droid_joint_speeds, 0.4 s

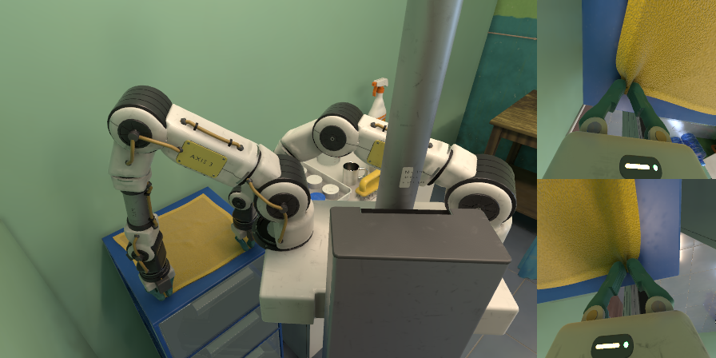R joints -69 67 5 73 -10 37 35, 221 301 16, 4 5 -100, 68 -73 -1, 3. L joints 99 46 5 125 -2 7 -49, 46 492 16, 5 4 -100, 70 -71 0, 3. Torso joints 779. Camera -457 126 748, 80 12 -59, 10 -99 -6

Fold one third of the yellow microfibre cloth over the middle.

[-0.02, -0.06, 0.00, 0.07, 0.00, -0.01, 0.02, 1.00, 0.03, -0.07, 0.01, 0.07, -0.01, 0.00, -0.01, 1.00, 0.000]
